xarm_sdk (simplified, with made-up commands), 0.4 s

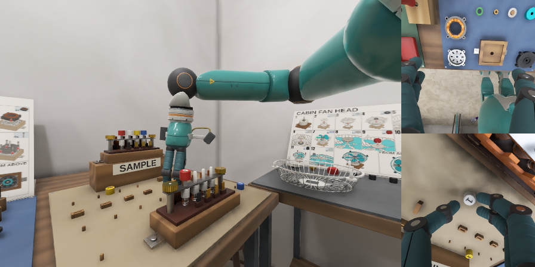R 452 -283 35, 8 3 -100, -62 78 -3, 23, tips 0 -21 145, 12 20 147, -12 20 146. L 423 285 272, 0 0 -100, 0 -100 0, 126, tips 0 75 145, 12 -74 147, -12 -74 147. Base. Head -46 1. Camera 160 -65 163, 70 -72 -2, -72 -70 0
right.set_servo_cartesian([451.9, -283.1, 35.3, -178.3, 4.6, -141.3])
right.set_gripper_position(158)
right.move_thumb(0.0, -20.7, 145.4)
right.move_index(11.5, 19.8, 146.7)
right.move_middle(-11.5, 19.7, 146.3)
left.set_servo_cartesian([423.4, 285.5, 271.8, 180.0, 0.0, 0.0])
left.set_gripper_position(850)
left.move_thumb(0.0, 75.1, 145.4)
left.move_index(11.5, -74.0, 146.6)
left.move_middle(-11.5, -74.0, 146.6)
base.move(0.0, 0.0, 0.0)
head.move(-45.9, 1.3)

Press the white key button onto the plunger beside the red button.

right.set_servo_cartesian([451.1, -283.6, 42.0, -177.5, 4.4, -108.7])
right.move_thumb(0.0, -20.2, 145.6)
right.move_index(11.5, 19.7, 146.7)
right.move_middle(-11.5, 19.4, 146.2)
left.set_servo_cartesian([423.5, 285.4, 271.7, 180.0, 0.0, 0.0])
base.move(-0.1, -0.1, 0.0)
head.move(-45.8, 1.4)
